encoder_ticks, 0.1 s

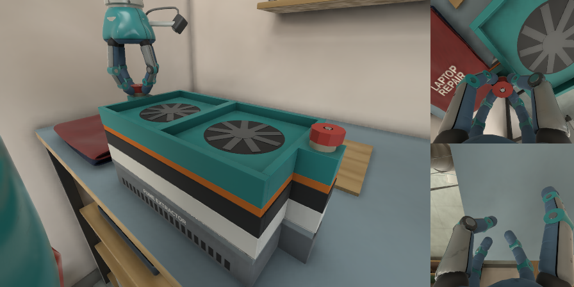R joints 87 44 -59 110 98 -101 121, 398 -115 229, 0 0 -100, 80 -61 0, 20, tips 0 -20 123, 75 0 122, 0 14 124, -32 0 123. L joints 24 117 -30 127 -72 69 -48, 299 456 167, -1 -1 -100, 23 -97 1, 23, tips 0 19 122, 18 0 123, 0 -18 122, -19 0 123. Torso joints 422. Base. Head 47 27. Camera 140 67 244, 61 65 -45, 73 -68 0
3034,2553,1377,3296,3158,896,3427,20,0,-20,123,75,0,122,0,14,124,-32,0,123,2320,3375,1702,3495,1230,2838,1504,23,0,19,122,18,0,123,0,-18,122,-19,0,123,422,0,0,2048,2583,2355

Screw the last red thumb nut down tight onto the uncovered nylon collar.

3034,2553,1377,3297,3158,896,3428,21,0,-20,123,75,0,122,0,14,123,-32,0,123,2323,3383,1694,3496,1237,2827,1446,9,0,4,114,-7,0,108,0,5,109,6,0,109,422,0,0,2048,2581,2355
